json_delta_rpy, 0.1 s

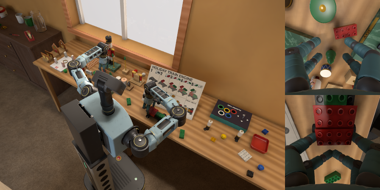R 409 53 51, -1 -1 -100, -96 -28 1, 56, tips 19 -33 130, 19 39 130, -19 5 124, -19 -5 124. L 392 615 89, -5 6 -100, 80 60 0, 44, tips 19 30 131, 19 -30 131, -19 -30 131, -19 30 131. Base. Camera -254 -585 1163, 47 50 -73, 75 -66 3

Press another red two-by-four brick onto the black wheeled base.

{"right": {"grip": 0.37}, "left": {"grip": 0.39}}
